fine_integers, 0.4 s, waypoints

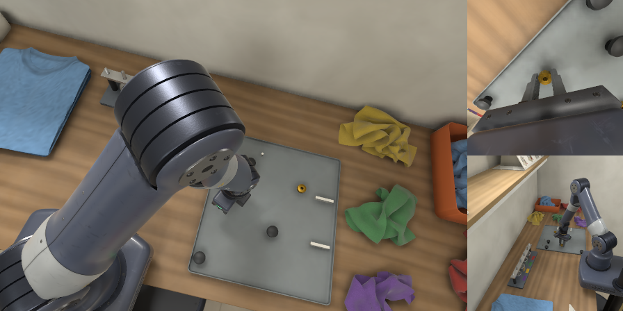R 337 -243 35, 0 1 -100, 94 -35 0, 25. Base. Camera 140 -228 812, 39 1 -92, 28 -95 11
33684,-24296,3471,-25759,-17884,-94,2539,0,0,0

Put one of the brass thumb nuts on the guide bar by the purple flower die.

33636,-24239,8992,-25753,-17888,-94,1926,13,7,3
